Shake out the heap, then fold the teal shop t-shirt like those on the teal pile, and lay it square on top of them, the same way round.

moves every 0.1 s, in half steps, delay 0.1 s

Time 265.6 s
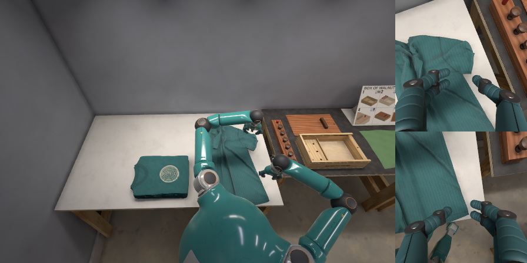C549 R597754384509597521599494486034t500474645i512525646m488525647e649712327 L589751463515594531590500456041t500530645i512471646m488471646e507710445

B500507462
B500506467
B500505473
B501504479
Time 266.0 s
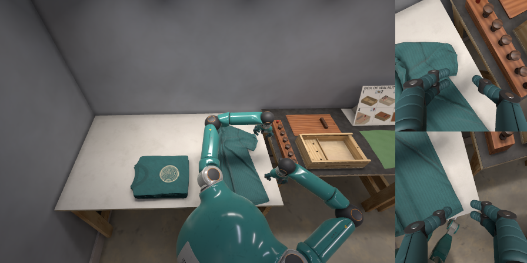C549 R602754379511597520597494476034t500474645i512525646m488525647e648712317 L603751459518594529585500447041t500530645i512471646m488471646e519710448

B501503485
B500502490
hold
hold
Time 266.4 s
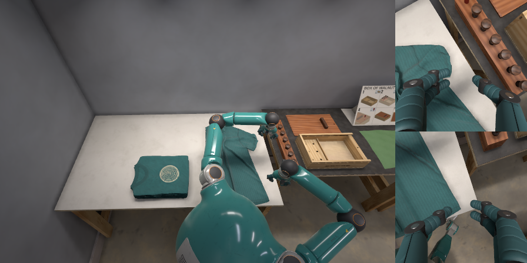C549 R604754377512597519596494473034t500474645i512525646m488525647e648712314 L607751457519594529583500445041t500530645i512471646m488471646e523710449

hold
hold
R497506497499498501500t500503500i500497500m500497500 L496508514499498501500t500497500i500503500m500503500
R493512495496494501500t500506499i500496499m500495499 L493516531497494503500m500502500
